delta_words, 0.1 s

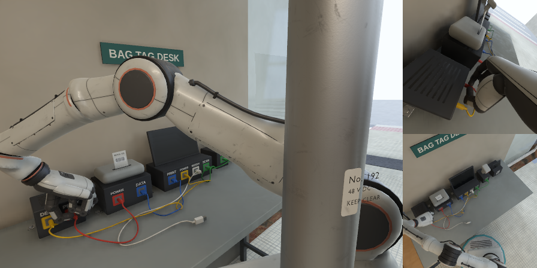R -410 381 610, -13 99 8, 77 5 64, 0, tips 24 55 153, 27 80 156, 9 64 89, -15 61 79, -31 60 72. Base. Camera 1268, -1 20 98, 100 5 0

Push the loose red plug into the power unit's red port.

R left 2 up 1 away 3 tipaway 0t504524485i504475484m500499500r500500500l501500500 B500500500
